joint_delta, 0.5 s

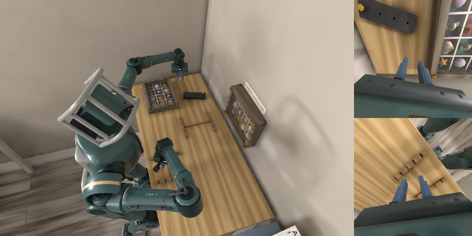R joints 106 16 -106 128 -85 72 38, 271 -20 122, 2 -1 -100, -95 31 -2, 31. L joints 74 82 -78 61 -92 82 -114, 392 673 104, 6 5 -100, -100 5 -5, 27. Torso joints 349. Base. Camera 284 -539 1180, 4 62 -78, 100 -7 0

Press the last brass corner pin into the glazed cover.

L568376435515446465349500 B500500500
